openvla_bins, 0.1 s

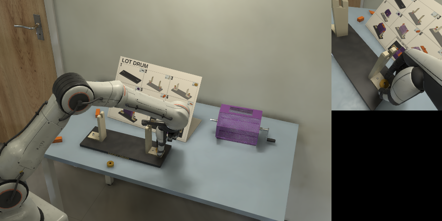R -27 158 1628, -15 84 53, -7 -54 84, 16, tips 21 41 177, 21 94 178, 9 62 105, -14 57 94, -30 55 84. Base. Camera 1116, 1 -82 -58

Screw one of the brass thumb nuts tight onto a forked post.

128 128 128 128 128 128 0 128 126 128 128 130 128 128 128 128 128 128 128 128 128 128 128 128 128
